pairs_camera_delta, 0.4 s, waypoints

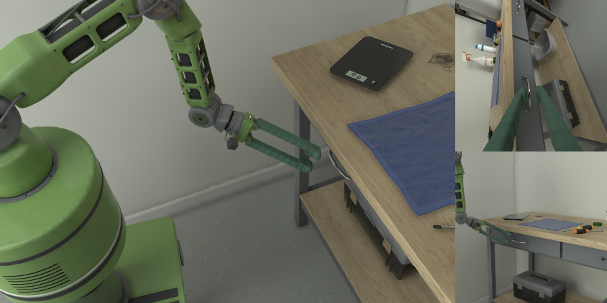R 227 19 1319, 90 42 13, -42 74 53, 25. Camera 1089, -11 -67 -73

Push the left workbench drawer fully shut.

position x=-38 y=-11 z=-6 rotation rx=-0.2 ry=+0.2 rz=+0.2
